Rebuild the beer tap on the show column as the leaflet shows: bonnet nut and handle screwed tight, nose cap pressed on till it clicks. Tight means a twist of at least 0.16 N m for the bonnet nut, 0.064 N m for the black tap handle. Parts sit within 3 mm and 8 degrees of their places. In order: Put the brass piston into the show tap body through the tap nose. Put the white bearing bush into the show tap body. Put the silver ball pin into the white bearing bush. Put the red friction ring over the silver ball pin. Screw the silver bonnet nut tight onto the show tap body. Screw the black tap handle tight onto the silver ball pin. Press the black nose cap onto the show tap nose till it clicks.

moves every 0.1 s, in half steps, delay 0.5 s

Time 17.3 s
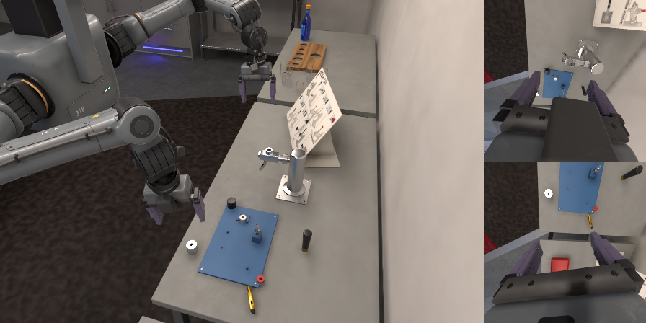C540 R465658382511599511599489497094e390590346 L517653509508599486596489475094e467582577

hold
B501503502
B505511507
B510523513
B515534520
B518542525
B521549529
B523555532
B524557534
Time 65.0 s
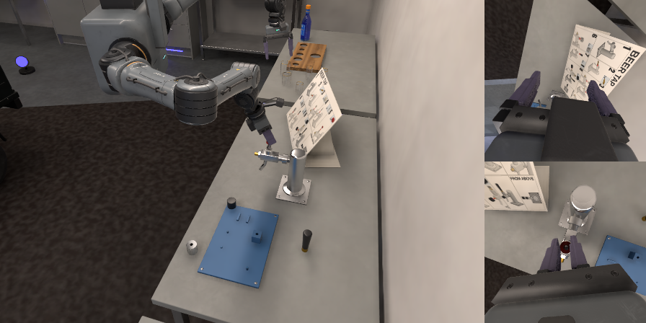C540 R529685495542590508520499402022e475602423 L544653605511599489599489501094e478582658

hold
R498498499
hold
hold
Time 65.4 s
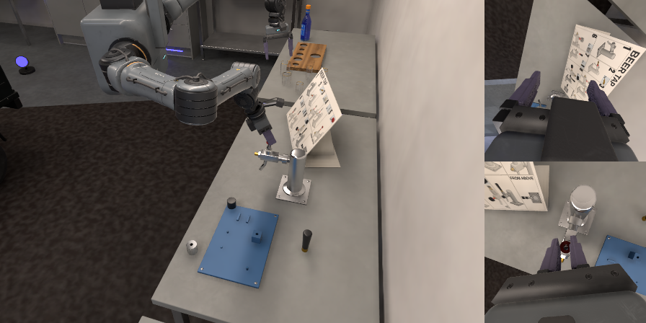C540 R529685495542591508520499402021e476602423 L544653605511599489599489501094e478582658

R500502500
R500504500
R500506500
R499508502
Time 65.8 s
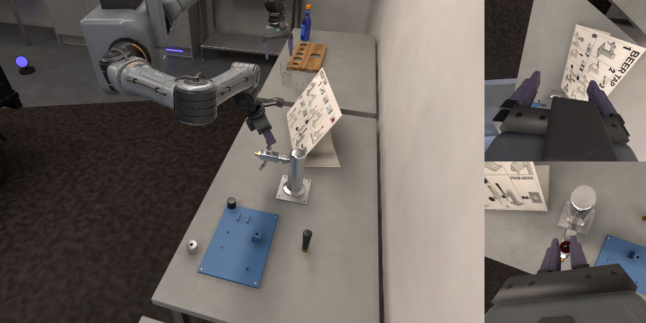C540 R529685495542591508520499402021e475602422 L544653605511599489599489501094e478582658

R499510502
R500510500
R500510500
R498510499
R500510500
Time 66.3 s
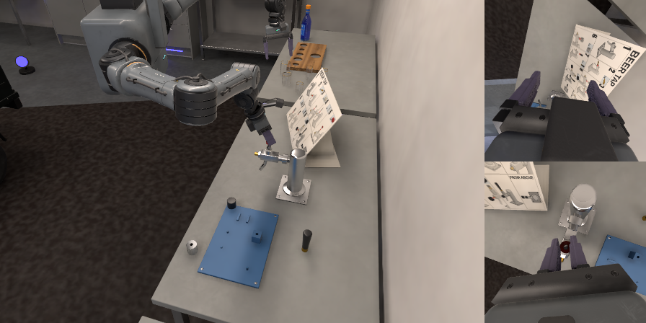C540 R529685494542591508520499402021e475602422 L544653605511599489599489501094e478582658

R500506500
R500500500
hold
hold
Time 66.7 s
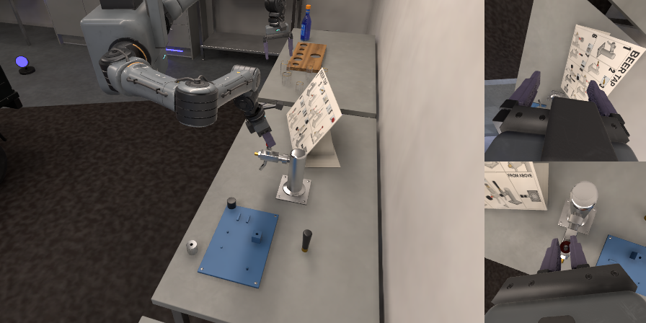C540 R529688495542591508520499402021e476603423 L544653605511599489599489501094e478582658

hold
hold
hold
R500500500500500500516
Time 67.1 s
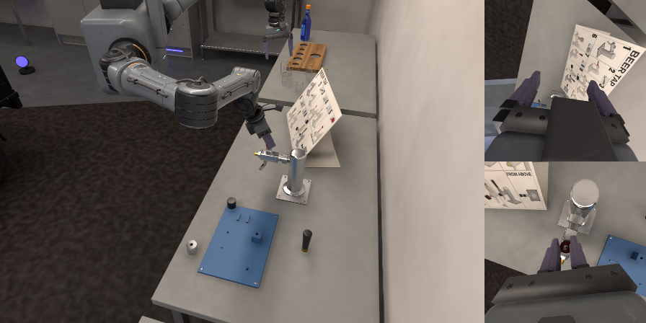C540 R529689495542591508520500402021e476604423 L544653605511599489599489501094e478582658

hold
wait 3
R500484500
R500460500
R488456486499500502500
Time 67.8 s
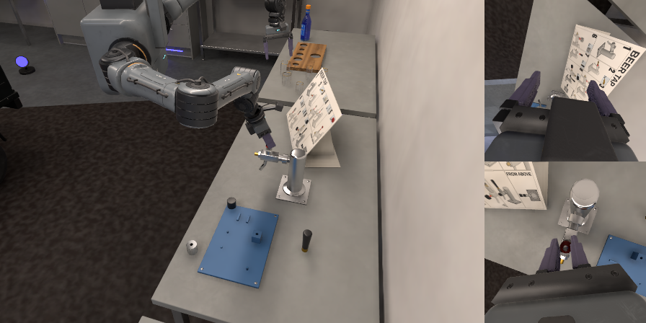C540 R529689495542591508520500402024e476604423 L544653605511599489599489501094e478582658

R471470466498498506503
R452496443497494507500
R437524426495492511504
R428542418495492513500
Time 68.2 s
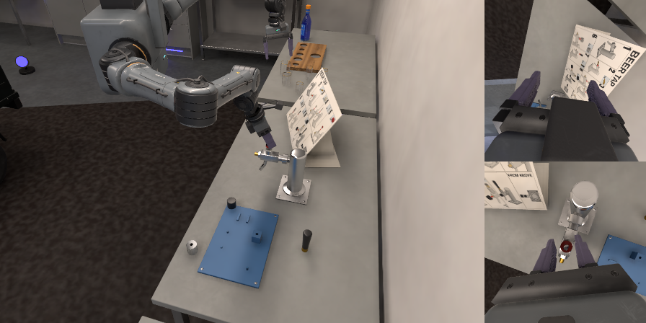C540 R528687495542591508520500402037e476603423 L544653605511599489599489501094e478582658

R427544415495492511500
R427544415495494511500
R427542415495494513504
R427542415495492513500
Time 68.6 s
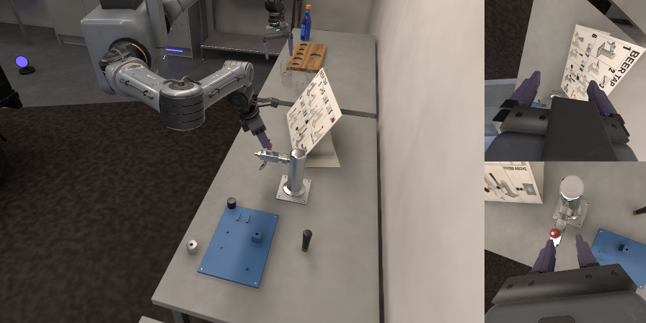C540 R521682485537592508523499403041e468601416 L544653605511599488599489501094e478582658

R427542415495492513500
R427542415495492511500
R429542416495492511503
R427542415495492513500
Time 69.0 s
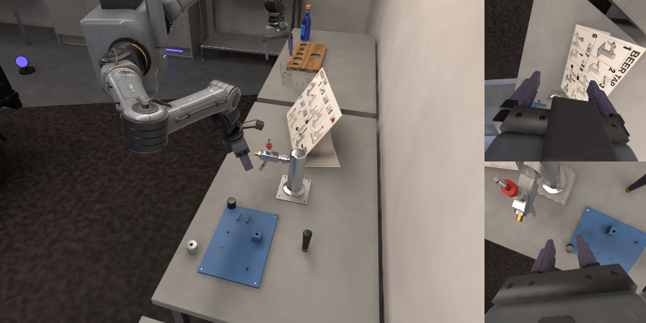C540 R504692466529596506529497404045e449606404 L544653605511599488599489501094e478582658

R427542415495492511500
R427542415497492512500e413508505
R427542415496492514504e426508506
R435546423497492512500e447504508
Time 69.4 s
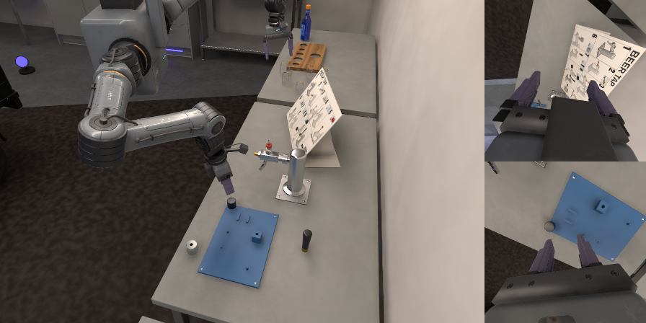C540 R487701448519598504535497406048e426611397 L544653605511599488599489501094e478582658

R443556433495492511500e474498504
R459556453495494511500
R479550478497496507500
R494534493498496504500
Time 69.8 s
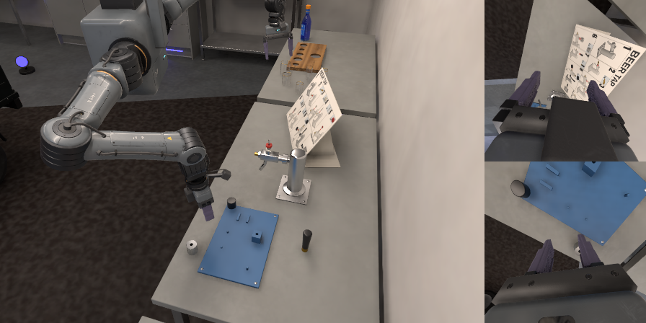C540 R471711429510600503541498409052e406612397 L544653605511599488599489501094e478582658

hold
hold
R500502500
R500518500
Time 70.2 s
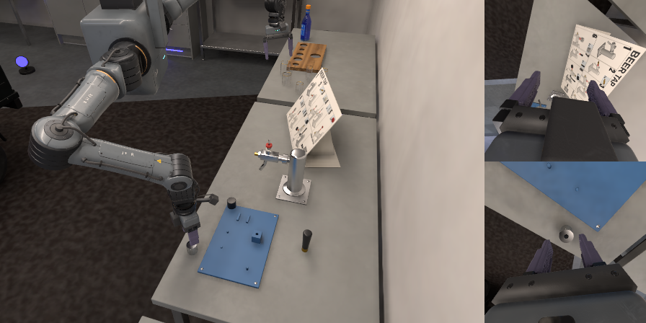C540 R460722416501600500546500411052e399612398 L544653605511599489599489501094e478582658

R500532500
R502536501
R500536500
R500530500
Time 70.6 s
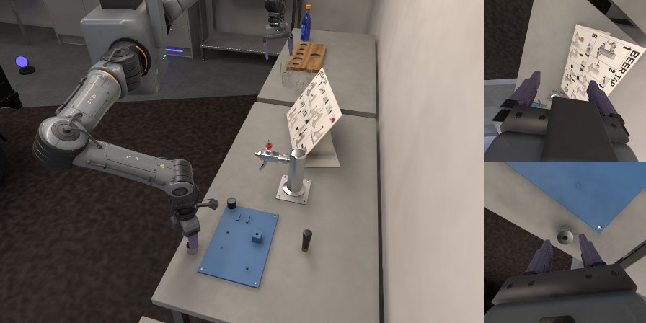C540 R459725416500600500547500412052e402612397 L544653605511599489599489501094e478582658

R500524500
R500512500
hold
hold
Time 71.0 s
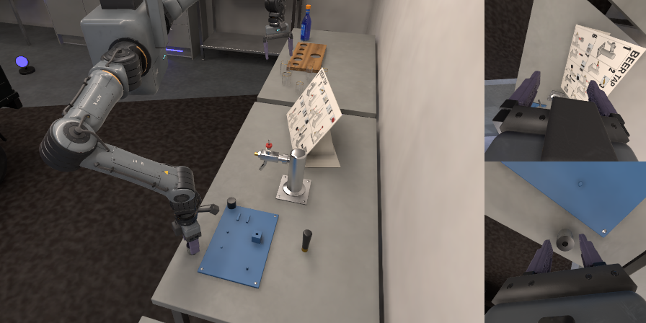C540 R459731416500600500547500412052e407613397 L544653605511599489599489501094e478582658

R500500500500500500460
R500500500500500500460
R500500500500500500460
hold
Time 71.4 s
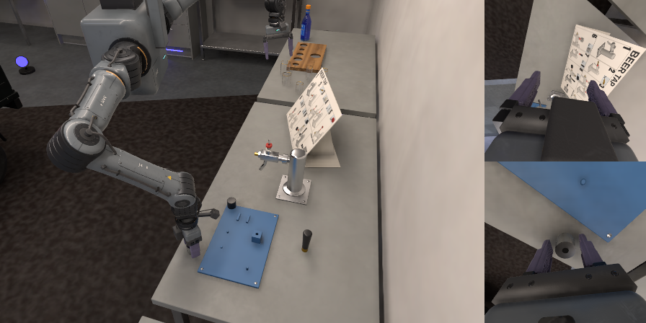C540 R459737416500600500547500412052e411613396 L544653605511599489599489501094e478582658

R500500500500500500462
hold
hold
hold
hold
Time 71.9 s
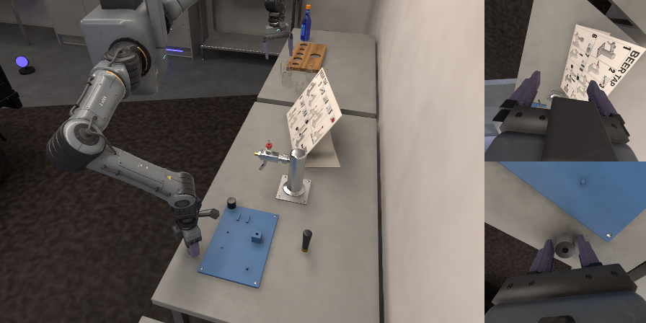C540 R459737416500600500547500412045e411613396 L544653605511599489599489501094e478582658

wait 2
R500476500
R503450503500498500500e472488499
R516432518500488500500
R532424537500474500500
R552432558500460500500
R563446574501450503500
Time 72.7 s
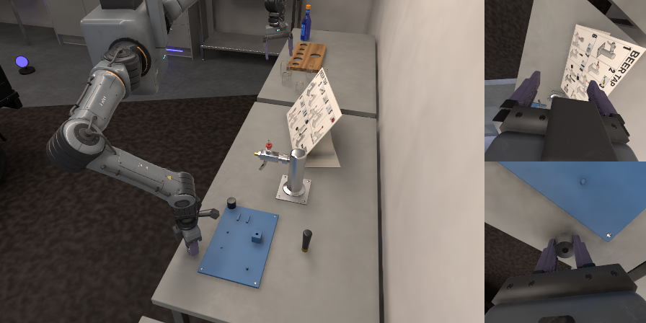C540 R459736416500600500547500412032e411613396 L544653605511599489599489501094e478582658

R568450580501446503500
R568450580500446500500
R565450577500444500500
R565450577500444500500e599492517
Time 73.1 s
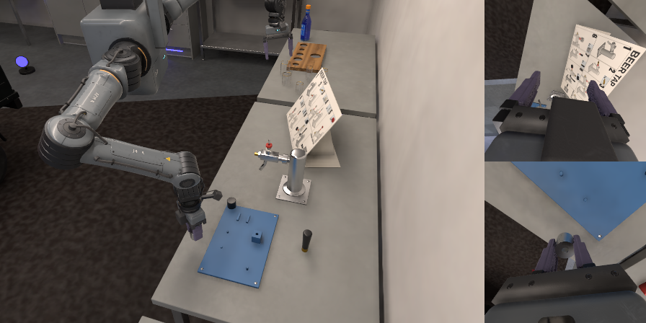C540 R463722420501600500556499417032e406611397 L544653605511599489599489501094e478582658

R567450578500446500500
R567450578500446500500e603476534 Le500500500
R567452580502446501500e603456545 Le500500500
R567450580500446500500e601436555
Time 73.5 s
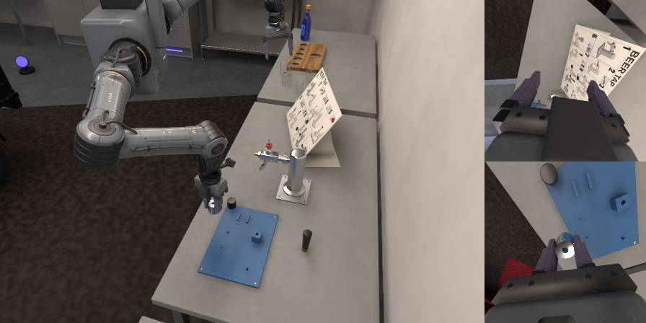C540 R479709439500600500587500451032e424612397 L544653605511599489599489501094e478582658

R567448578500446500500e592424564
R566450575500446500500e580434568
R565450577500446500500e571440573
R565450579502446501500e563442578
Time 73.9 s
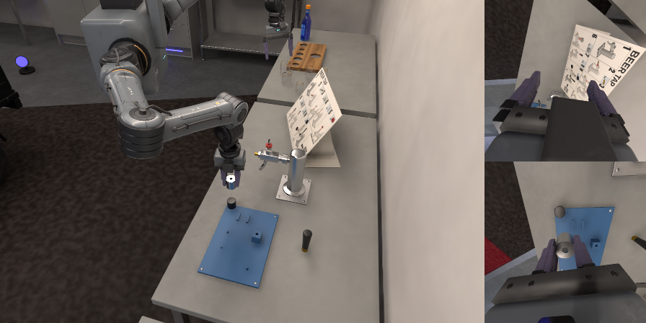C540 R494698456500600500600500492032e446609402 L544653605511599489599489501094e478582658

R567450578503446499500e554450579
R564456574501450498500
R549484559500460500500
R533514540500472500500
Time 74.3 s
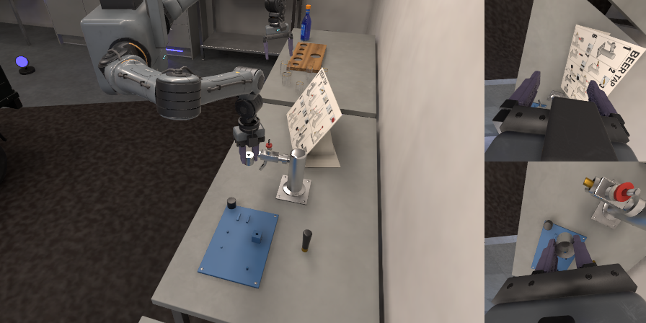C540 R509687474500600500594500534032e467594416 L544653605511599489599489501094e478582658

R516534520501486498500
R505538504501496498500
R500526500
hold
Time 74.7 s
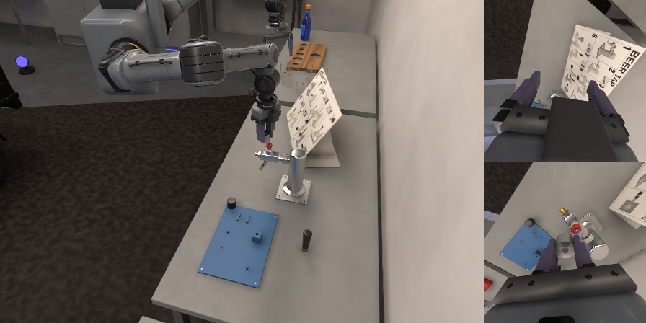C540 R524677490500600500574500568032e480583434 L544653605511599489599489501094e478582658

hold
hold
hold
R498504499
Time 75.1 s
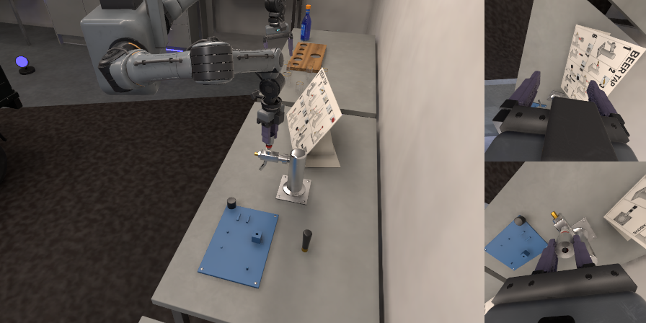C540 R527683494500600500567500574032e485586440 L544653605511599489599489501094e478582658

R498508499
R498510499
R500506500
R500504500
R500506500
R500508500
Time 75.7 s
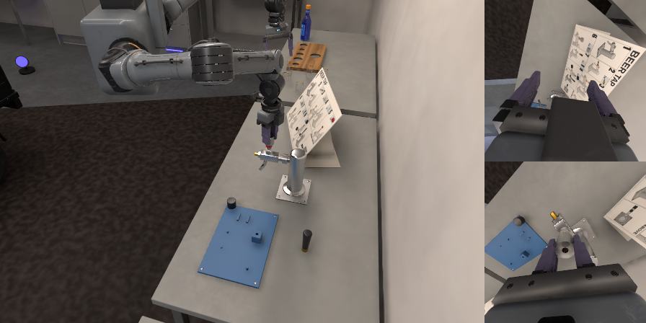C540 R527684494500600500567500574032e485587440 L544653605511599489599489501094e478582658

R500508500
R500510500
R500512500
R500510500
